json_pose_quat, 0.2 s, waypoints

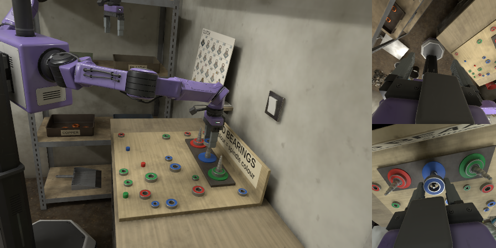R 473 -610 969, 0 0 -100, -58 -81 0, 51. L 492 51 1317, 0 0 -100, 0 -100 0, 94. Base. Camera -412 -1122 1481, 74 54 -40, 62 -78 11
{"right": {"position": [0.473, -0.610, 0.969], "rotation": [0.001, -0.953, 0.304, 0.000], "gripper": 0.051}, "left": {"position": [0.492, 0.051, 1.317], "rotation": [0.000, 1.000, 0.000, 0.000], "gripper": 0.094}, "base": [0.000, 0.000, 0.000]}

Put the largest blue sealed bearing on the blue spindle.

{"right": {"position": [0.473, -0.610, 0.926], "rotation": [0.001, -0.952, 0.305, -0.002], "gripper": 0.040}, "left": {"position": [0.492, 0.050, 1.316]}}
